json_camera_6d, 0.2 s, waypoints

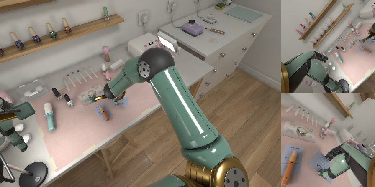R -101 27 660, -2 63 77, 3 -77 63, 39, tips 13 13 105, 18 64 106, 3 66 105. L -259 72 308, 0 63 77, 62 61 -50, 81, tips 13 10 103, 18 -89 104, 3 -89 105. Camera 591, 0 -63 -77
{"right": {"position": [-0.101, 0.027, 0.660], "rotation": [-0.999, -0.039, 0.008, 0.035, -0.774, 0.632], "gripper": 0.039, "thumb": [0.013, 0.013, 0.105], "index": [0.018, 0.064, 0.106], "middle": [0.003, 0.066, 0.105]}, "left": {"position": [-0.259, 0.072, 0.308], "rotation": [0.788, -0.474, 0.392, 0.616, 0.610, -0.498], "gripper": 0.081, "thumb": [0.013, 0.010, 0.103], "index": [0.018, -0.089, 0.104], "middle": [0.003, -0.089, 0.105]}}

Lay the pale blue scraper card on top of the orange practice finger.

{"right": {"position": [-0.129, 0.038, 0.652], "rotation": [-0.991, 0.084, -0.104, -0.131, -0.762, 0.634], "gripper": 0.035, "thumb": [0.013, 0.017, 0.105], "index": [0.018, 0.063, 0.105], "middle": [0.003, 0.065, 0.105]}, "left": {"position": [-0.259, 0.072, 0.308], "rotation": [0.788, -0.475, 0.392, 0.616, 0.610, -0.499], "gripper": 0.081, "thumb": [0.013, 0.010, 0.103], "index": [0.018, -0.089, 0.104], "middle": [0.003, -0.089, 0.105]}}
